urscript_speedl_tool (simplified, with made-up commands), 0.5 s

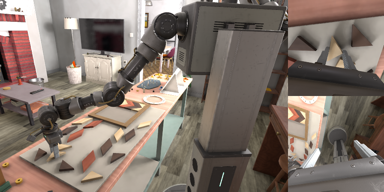R 351 71 1049, 0 100 0, 100 0 9, 110. L -417 587 666, 0 100 0, -70 0 71, 43. Base. Camera 621, 1 38 93, 100 -4 0

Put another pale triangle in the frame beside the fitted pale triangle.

right: speedl(in_tool([0.000, 0.000, 0.000, 0.00, 0.00, 0.00]), a=5)
right: rq_move(0)
left: speedl(in_tool([-0.084, 0.011, -0.059, 0.00, -0.01, 0.29]), a=5)
left: rq_move(167)
set_base([0.000, 0.000, 0.000])
